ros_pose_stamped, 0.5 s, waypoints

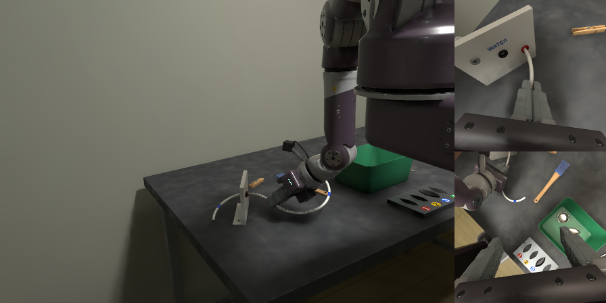R 420 -124 277, 17 33 -93, 88 -47 -1, 94. L 482 158 34, 61 41 -67, 36 -90 -23, 5. Camera -246 537 430, 90 -32 -30, -36 -93 -7
right_pose: {position: {x: 0.4196, y: -0.1236, z: 0.2775}, orientation: {x: -0.843, y: -0.504, z: -0.160, w: 0.102}}
right_gripper: {position: 0.0940}
left_pose: {position: {x: 0.4820, y: 0.1576, z: 0.0341}, orientation: {x: -0.906, y: -0.126, z: -0.363, w: 0.179}}
left_gripper: {position: 0.0050}

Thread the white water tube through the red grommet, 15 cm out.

right_pose: {position: {x: 0.4196, y: -0.1230, z: 0.2774}, orientation: {x: -0.839, y: -0.510, z: -0.158, w: 0.102}}
left_pose: {position: {x: 0.5190, y: 0.1703, z: 0.0441}, orientation: {x: -0.899, y: -0.263, z: -0.270, w: 0.222}}
left_gripper: {position: 0.0000}
